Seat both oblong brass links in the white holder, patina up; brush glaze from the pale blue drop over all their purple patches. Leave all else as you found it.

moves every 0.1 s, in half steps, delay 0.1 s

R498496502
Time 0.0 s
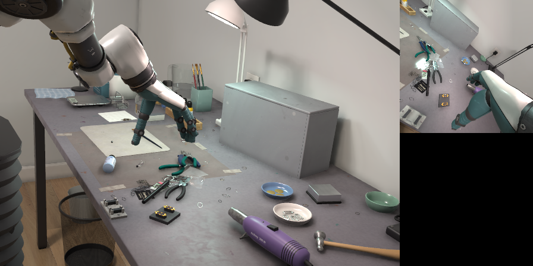C519 R487590502500600500586500550096t515488623i521606624m504606625r487607622l472604602e445506418

E511498
E536494
E567489
E590486
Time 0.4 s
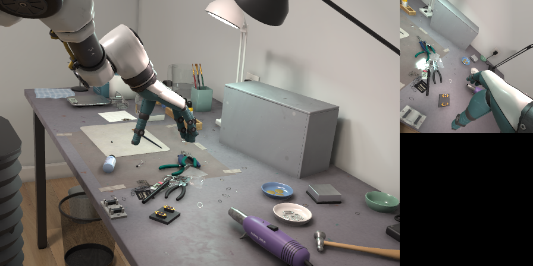C519 R487590502500600500586500550096t515488623i521606624m504606625r487607622l472604602e445506419

E593485
E573488
hold
hold
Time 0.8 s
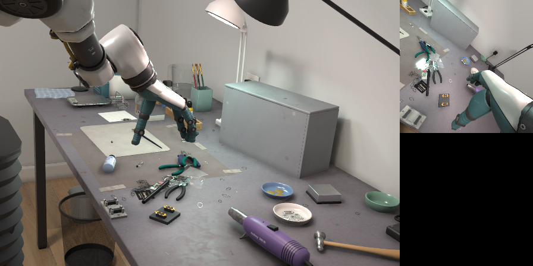C519 R487590502500600500586500550096t515488623i521606624m504606625r487607622l472604602e445506419

hold
hold
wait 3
R497492501
R497478501e496486496
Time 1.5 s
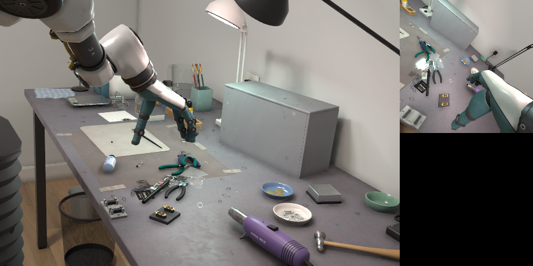C519 R487590502500600500586500550096t515488623i521606624m504606625r487607622l472604602e445506419

R495460502501500498500e494464499
R495442502e492440503
R496436500e488432505
R497440501e492434507
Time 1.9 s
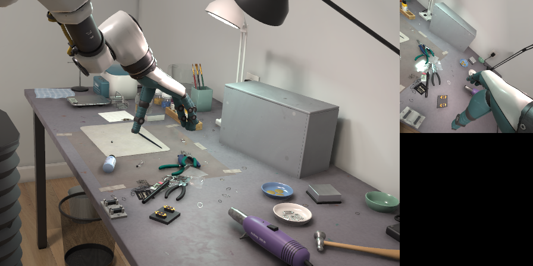C519 R487582502501600500586499550096t515488623i521606624m504606625r487607622l472604602e443499419

R499446502e494438508
R499450502e496442507
R499452502e498444508
R498462504e503450508
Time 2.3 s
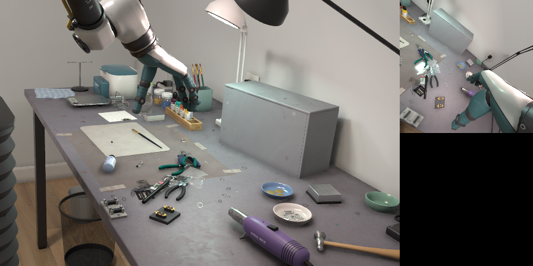C519 R487571502500600500586500550096t515488623i521606624m504606625r487607622l472604602e442485421

R498478504e508466506
Re505488498
hold
R499498502499500502500
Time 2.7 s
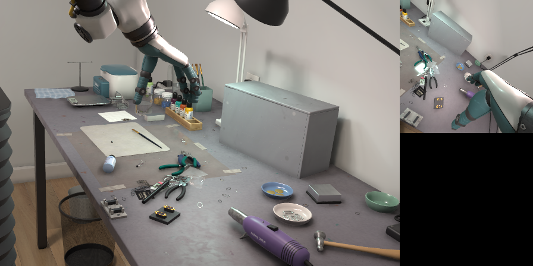C519 R487568502500600500586500550096t515488623i521606624m504606625r487607622l472604602e443477423

hold
R496494503
hold
Ri499500500m500493500r500499500
